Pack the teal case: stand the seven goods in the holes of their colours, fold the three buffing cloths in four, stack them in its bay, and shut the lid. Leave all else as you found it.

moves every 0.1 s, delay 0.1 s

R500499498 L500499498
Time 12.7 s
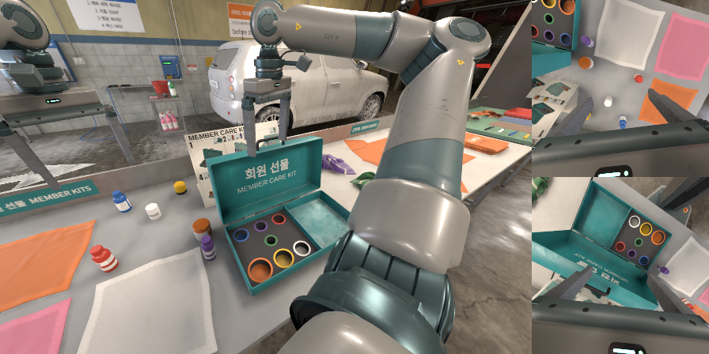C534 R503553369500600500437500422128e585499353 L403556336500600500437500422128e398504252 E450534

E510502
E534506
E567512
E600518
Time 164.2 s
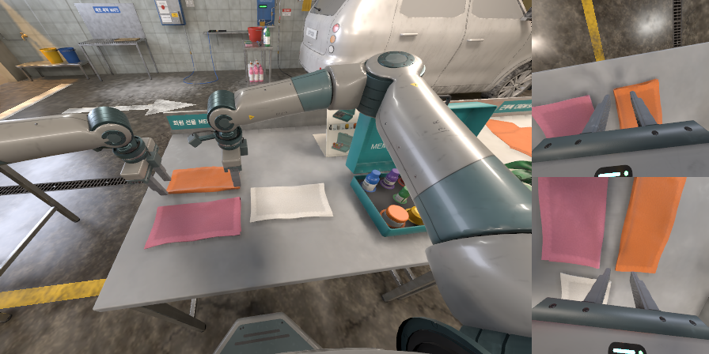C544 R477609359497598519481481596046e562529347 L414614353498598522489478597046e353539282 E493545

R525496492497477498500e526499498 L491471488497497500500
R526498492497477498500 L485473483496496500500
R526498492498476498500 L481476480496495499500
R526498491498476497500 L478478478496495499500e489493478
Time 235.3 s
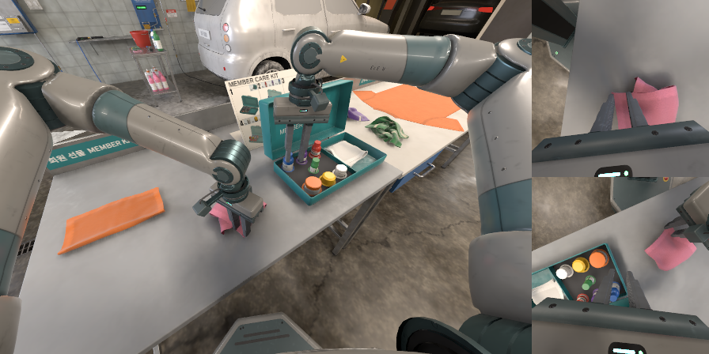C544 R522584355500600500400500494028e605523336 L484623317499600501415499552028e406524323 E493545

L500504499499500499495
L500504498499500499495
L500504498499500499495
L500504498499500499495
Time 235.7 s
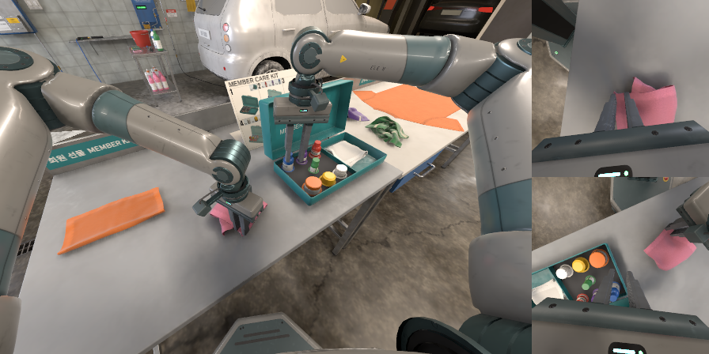C544 R522584355500600500400500494028e605523336 L484623317499600501415499552017e405524323 E493545

L500504498499500499495
L500504497499500499495
hold
L500504497499500500497
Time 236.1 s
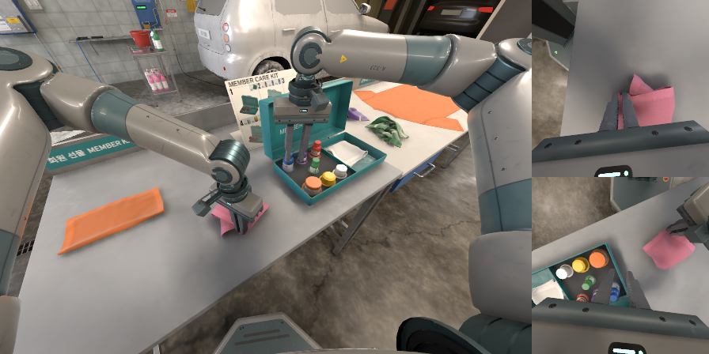C544 R522584355500600500400500494028e605523336 L483623317500600501415499552009e405524323 E493545

hold
L500504498499500500497
hold
L500504498
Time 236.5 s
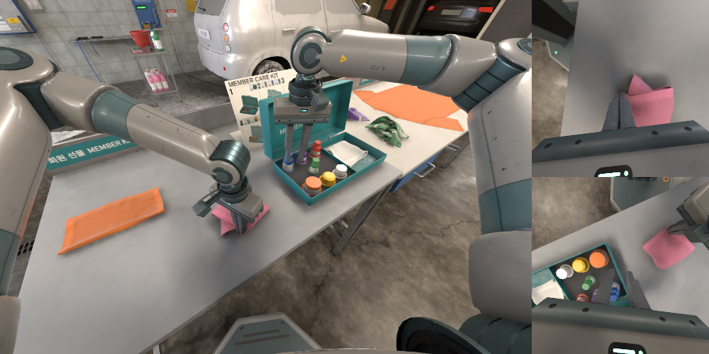C544 R522584355500600500400500494028e605523336 L484623317499600501415499552002e405524323 E493545

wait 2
L499498499499500499504
L497491499
L496485500
L495480500
L494478500
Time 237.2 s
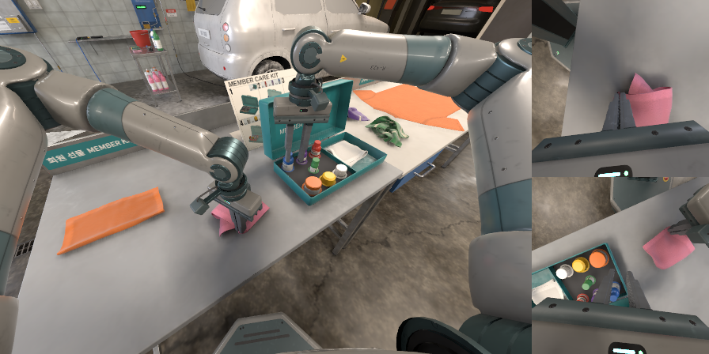C545 R522584354500600500400500494028e605523336 L483621317500600500415500552002e404523321 E493545

L493477501
L489475501500501501500
L486472502500502500500
L483469502500503500500
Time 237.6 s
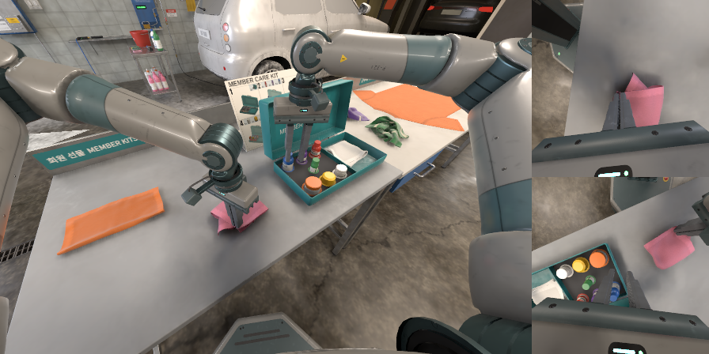C545 R522584354500600500400500494028e605523336 L480612318500600500415500553002e399518318 E493545

L481468502500503500500
L481468502500503500500e479482481
L480468503500503501500e479483481
L480468503500503501500
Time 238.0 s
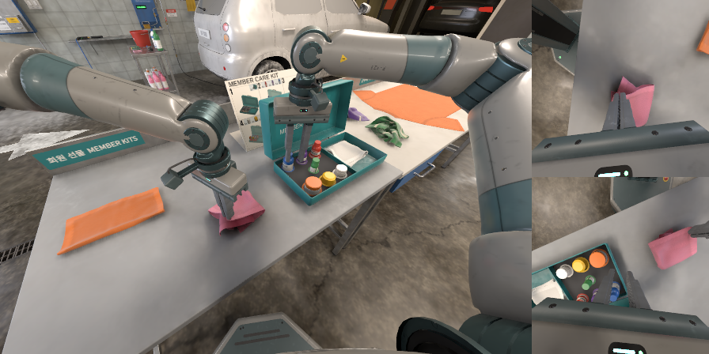C545 R523584354500600500400500494028e605523336 L475603319500600500417500556002e393514313 E493545

L481469503500503500500
L483473503499503500500
L487478502
L492487500
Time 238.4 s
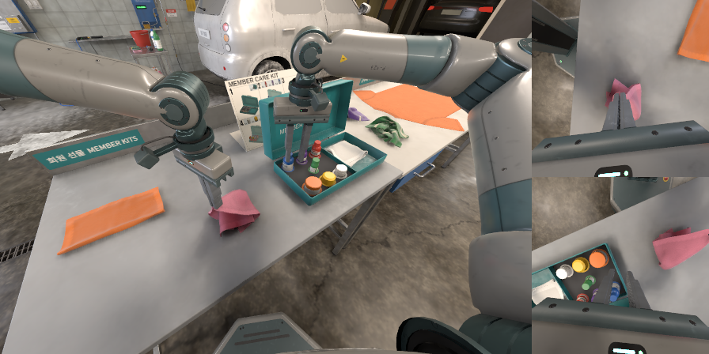C544 R523584354500600500400500494028e605523336 L469593320500600500419500558002e387509306 E493545

L496493500
hold
hold
hold
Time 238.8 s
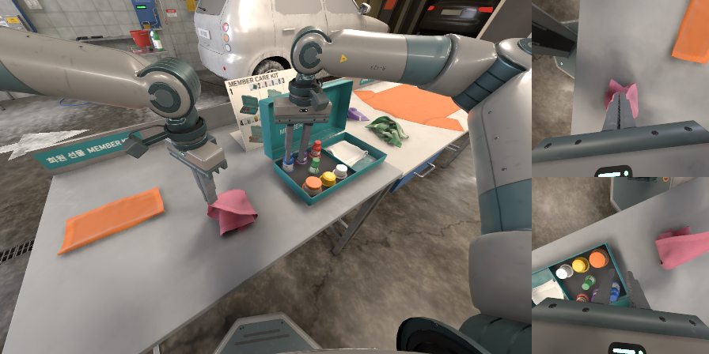C545 R523584354500600500400500494028e605523336 L467590321500600499419500559002e385508305 E493545

L500498499
L500491499501501500500
L499483500
L498471502
L498463503500501500500
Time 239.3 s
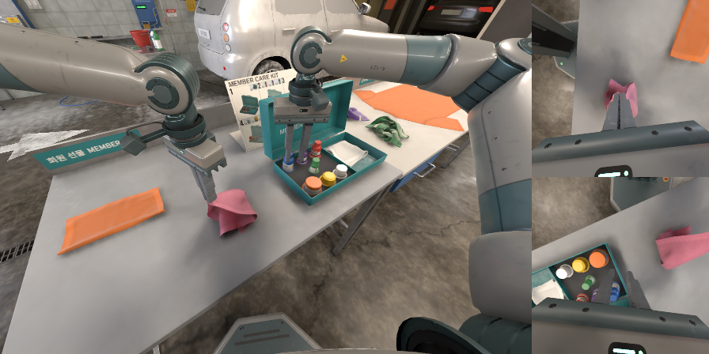C545 R523584354500600500400500494028e605523336 L467588321500600500420500560002e385507304 E493545

L497458503500502500500e499482488
L497456504e500481488
L497455503500502500500e500482488
L497454504e500483488
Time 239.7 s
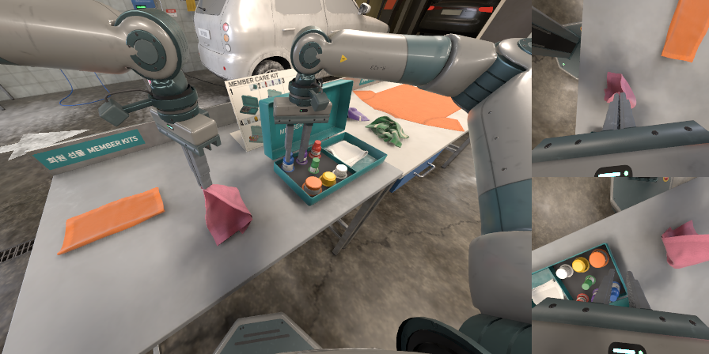C545 R523584354500600500400500494028e605523336 L466574322500600500421500561002e384500299 E493545

L496455503501502499500
L496455502503502498500
L495455501505502496500
L495455500506502495500
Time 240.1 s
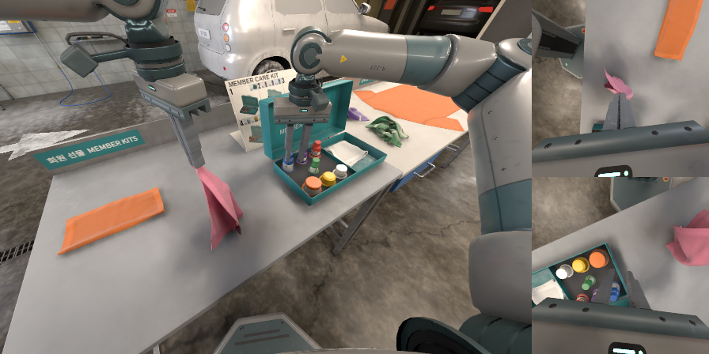C545 R523584354500600500400500494028e605523336 L464561323501600501422500562002e383496295 E493545

L495455500506502495500
L495455500507502494500e489490481
L495455500507502494500e490490481
L495457500507502495500e491491482
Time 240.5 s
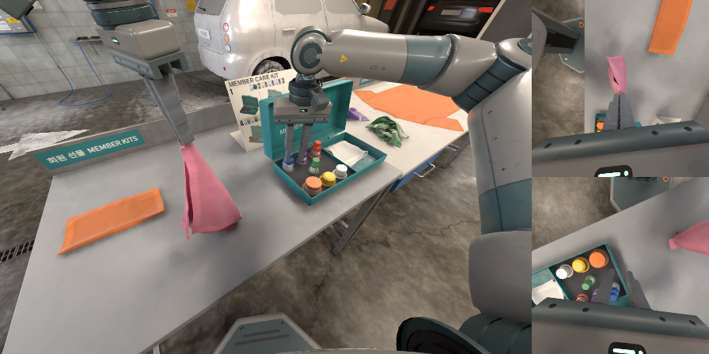C544 R523584354500600500400500494028e605523336 L463546324507599508423500564002e380493289 E493545

L496464499505502496500e493494487
L497472499504502497500
L499483500
hold
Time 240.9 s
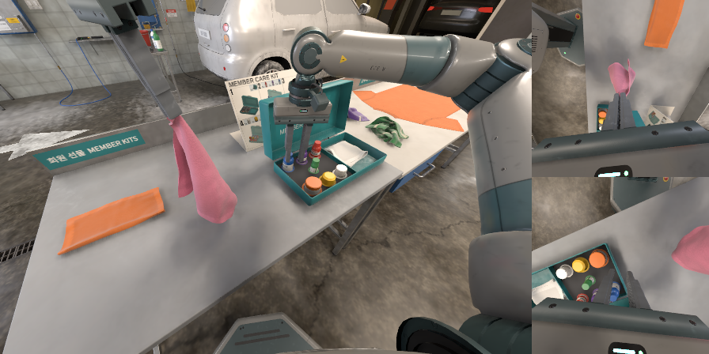C544 R523584355500600500400500494028e605523336 L461534324513598514425500566002e377490284 E493545

L500497499
hold
hold
hold
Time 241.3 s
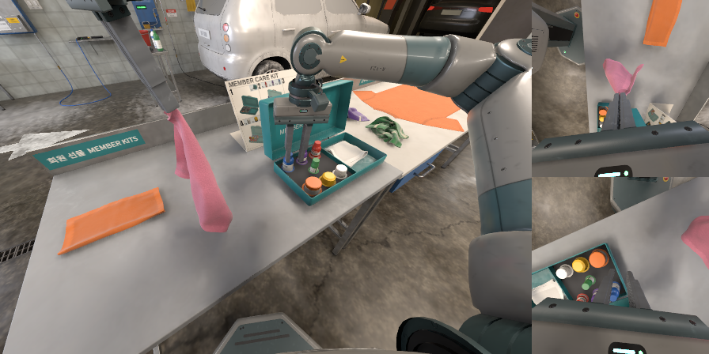C544 R523584355500600500400500494028e605524336 L461532324513598515425500566002e377489283 E493545

hold
hold
hold
hold
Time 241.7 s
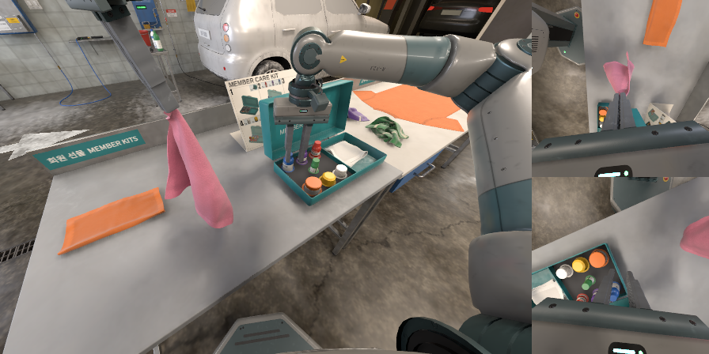C544 R523584355500600500400500494028e605524336 L461532324513598515425500566002e377489283 E493545

hold
hold
hold
hold
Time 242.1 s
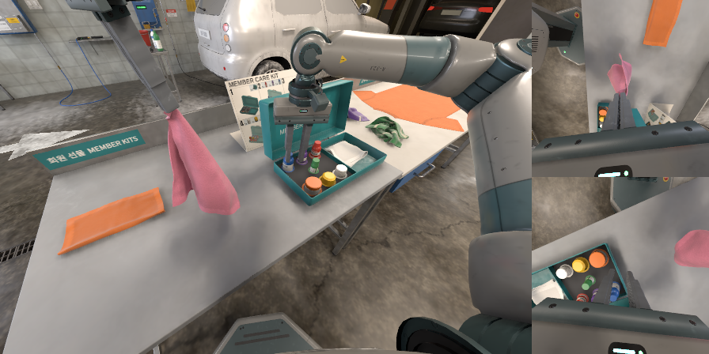C544 R523584355500600500400500494028e605524336 L461532324513598515425500566002e377489283 E493545

hold
hold
hold
hold
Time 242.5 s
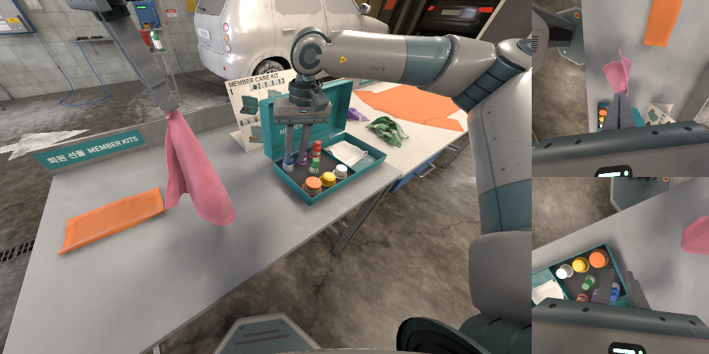C544 R523584355500600500400500494028e605524336 L461532324513598515425500566002e377489283 E493545

hold
hold
hold
hold
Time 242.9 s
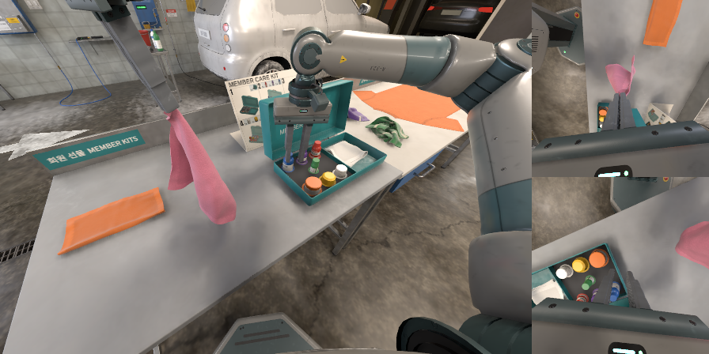C544 R523584355500600500400500494028e605524336 L461532324513598515425500566002e377489283 E493545

hold
hold
hold
hold
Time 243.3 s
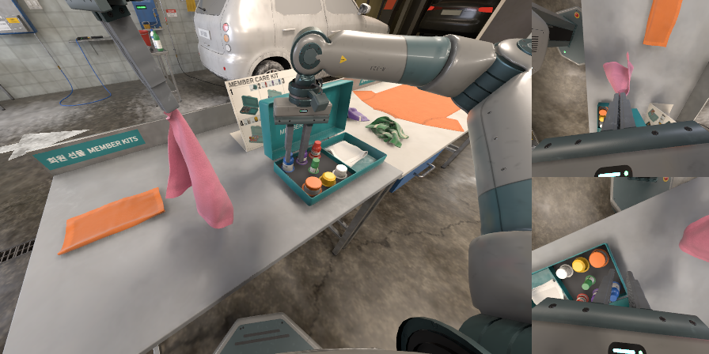C544 R523584355500600500400500494028e605524336 L461532324513598515425500566002e377489283 E493545

hold
hold
hold
hold
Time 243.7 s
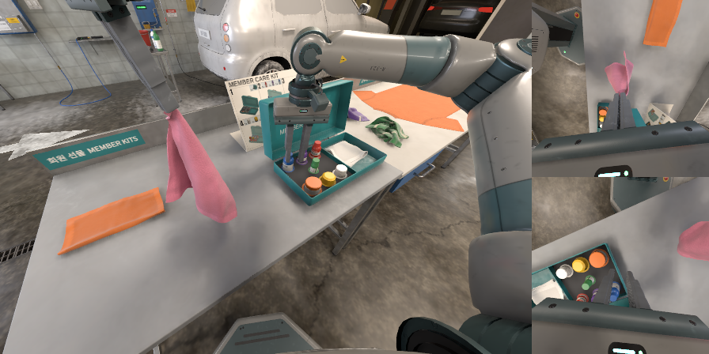C544 R523584355500600500400500494028e605524336 L461532324513598515425500566002e377489283 E493545

hold
hold
hold
hold
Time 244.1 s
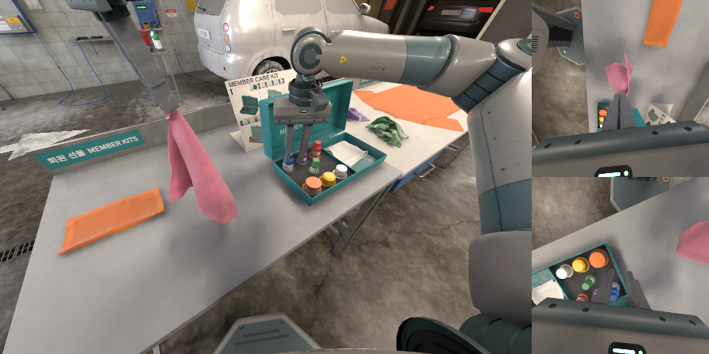C544 R523584355500600500400500494028e605524336 L461532324513598515425500566002e377489283 E493545

hold
hold
hold
hold
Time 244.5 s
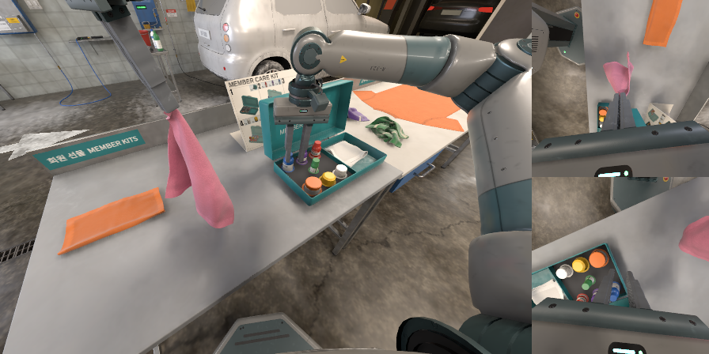C544 R523584355500600500400500494028e605524336 L461532324513598515425500566002e377489283 E493545

hold
hold
hold
hold
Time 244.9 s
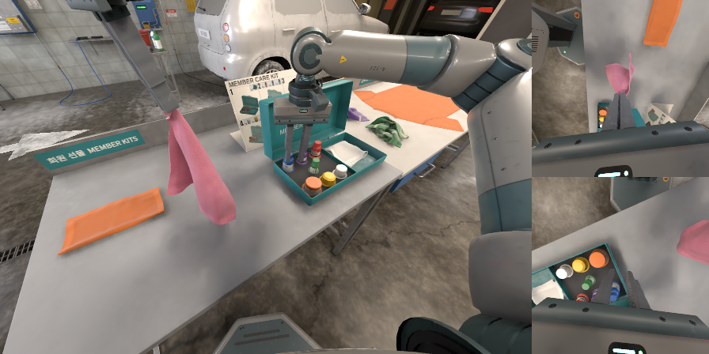C544 R523584355500600500400500494028e605524336 L461532324513598515425500566002e377489283 E493545

hold
hold
hold
hold
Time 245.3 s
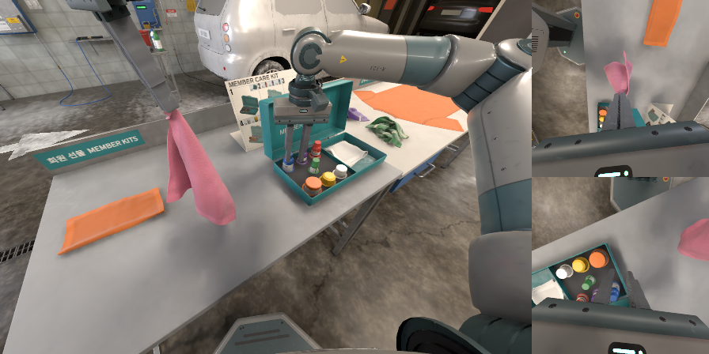C544 R523584355500600500400500494028e605524336 L461532324513598515425500566002e377489283 E493545

hold
hold
hold
hold
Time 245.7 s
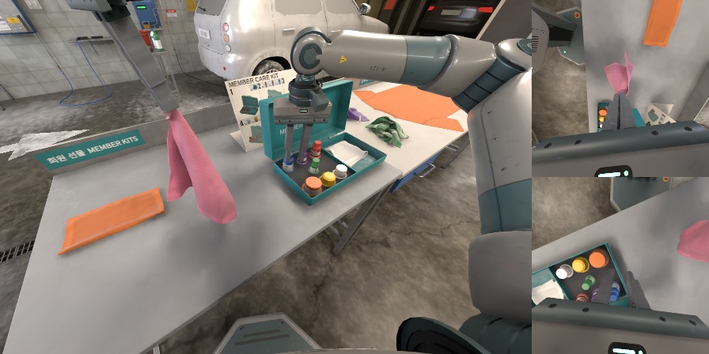C544 R523584355500600500400500494028e605524336 L461532324513598515425500566002e377489283 E493545

hold
hold
hold
hold
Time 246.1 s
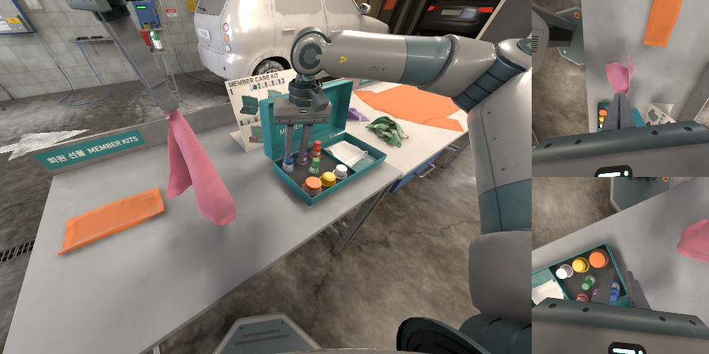C544 R523584355500600500400500494028e605524336 L461532324513598515425500566002e377489283 E493545

hold
hold
R499499498499501500540 L500499498500503500500
R498499497499501501540 L499499497500507500500
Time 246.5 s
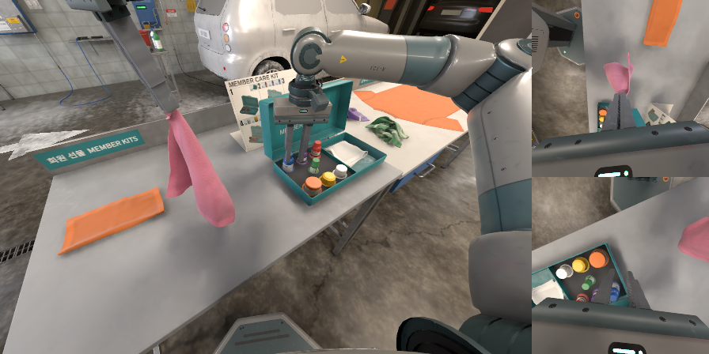C544 R523584355500600500400500494028e605524336 L461532324513598515425500566002e377489283 E493545

R497500496498502501537 L499499496500513501500
R496500495497503501500 L498500495500517501500
R495500493495504501500 L498500494499520502500
R493500492494505501500 L497500493499522502500
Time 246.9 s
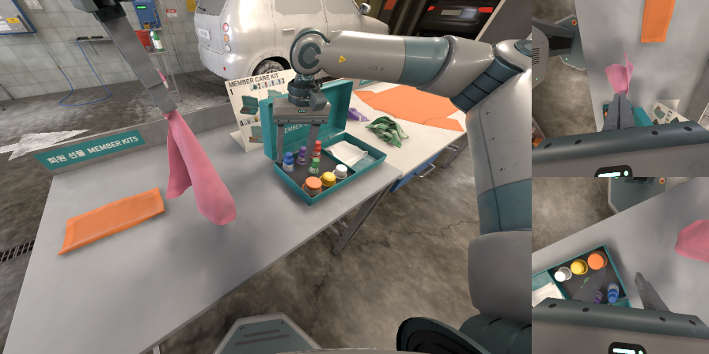C544 R521585354499600497400499497070e605524336 L461532323514598513436499576002e376491284 E493545

R492500491494505501500 L497500493499524502500e500509508
R491500491493506501500 L497499493499524502500
R490500490493506501500 L497500493499524502500
R490500490492507501500 L497500492499524503500
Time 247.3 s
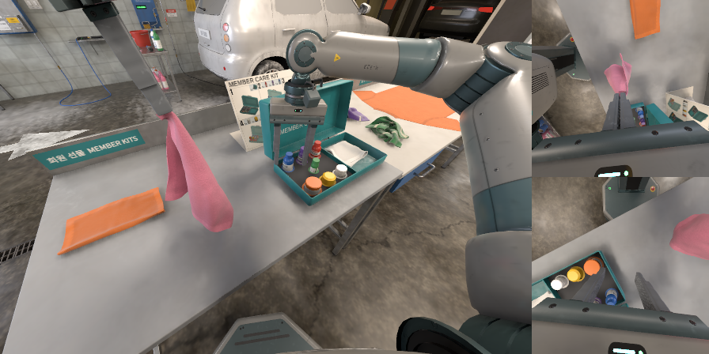C544 R518585351498599489400498504070e602525338 L460532321515599507461499592002e376495287 E493545

R490500490492507501500 L497500493499524503500
R490500490492507501500 L497500493499524503500
R490500490492507501500 L497499493499524502500
R489500489492507501500 L497499493499524502500
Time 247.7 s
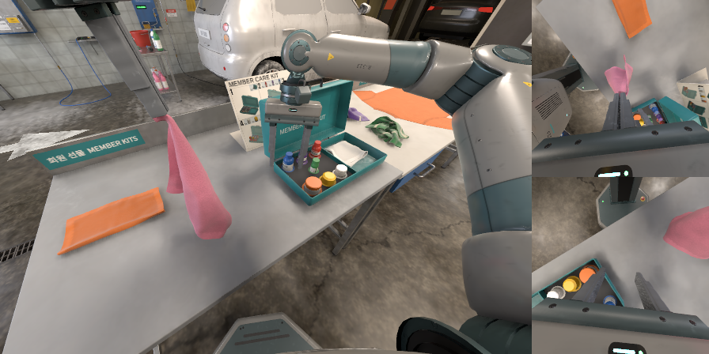C545 R515585348496598480401498512070e600526339 L458532319513599502488500599002e376498290 E493545

R489500490492507501500 L496500492500524502500e502507508
R489500490492507502500 L497500492500524502500e502506507
R490500490491507502500 L497500492501524502500e502505506
R490500490491508502500 L498500492501524502500e502502503
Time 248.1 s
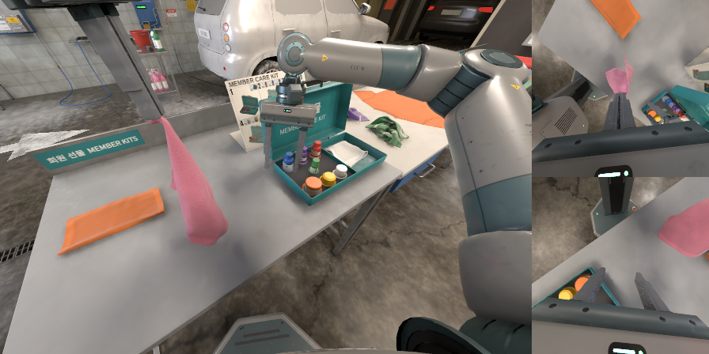C545 R512585345493596473402498519070e598528340 L457532317512599499512500599002e377499292 E493545

R490500490491508501500 L498501493501524502500e501498499
R489500490492507501500 L497501493501524502500e501498499
R489500490492507502500 L497500492501524502500e500497497
R488500490492507502500 L497500492501524502500e500496497
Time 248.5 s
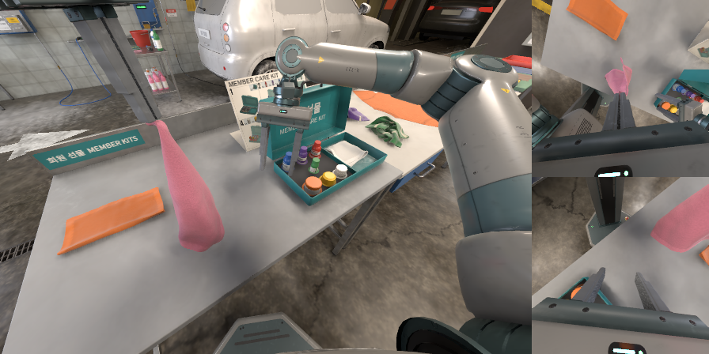C545 R508585342489593464404499528070e597530341 L456533315509600497539499592002e377499292 E493545

R488501491493507503500 L497500493501524502500e500497498
R487502491493507503500 L497500493501524502500e500500501
R487503492493507504500 L497501493501524502500e500500500
R486502492493508504500 L497501493501525501500e500498498
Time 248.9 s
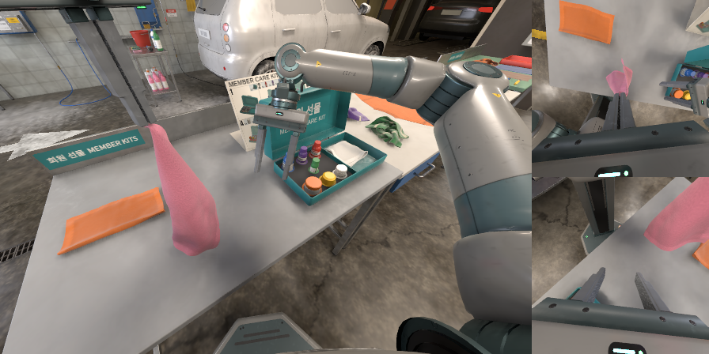C544 R504586339483589457407499535070e596532342 L455533313506600496562499578002e377497291 E493545

R486502493493508505500 L497500493501525501500e500498498
R486502493493508505500 L497500492502524501500e499497497
R486503493493507505500 L497500492502524502500e499496496
R486502493493507504500 L497501492502524501500e499498497
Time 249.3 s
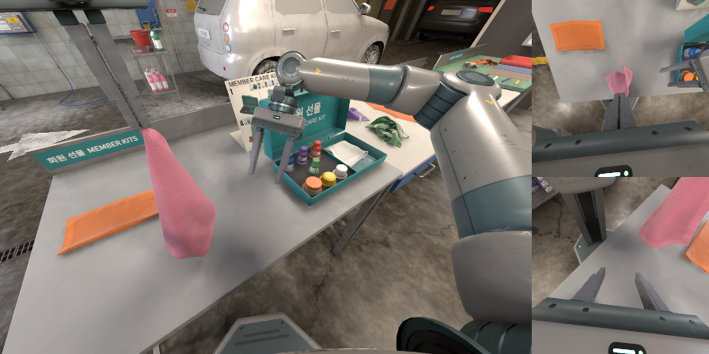C544 R500587337475584452410498544070e597536342 L454533311503600497582499558002e377496289 E493545

R486503493493507504500 L496502492501524501500e498502500
R486502493493508504500 L496502491501524500500e496502498
R486502493493508504500 L495502491501524500500e495500495
R486502493493507505500 L496502491501524500500e495502496
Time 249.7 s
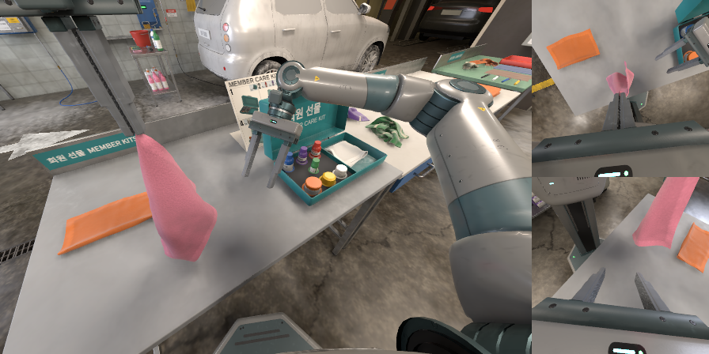C545 R494589335466578447415498552070e597541342 L453535309501600498595500530002e376496287 E493545

R487502493493507505500 L496502490501524500500e496505499
R487502494493507505500 L496503491501524500500e496508502
R487503494493507504500 L496503491501524500500e495505499
R488502494494507504500 L495503491501524500500e495501495
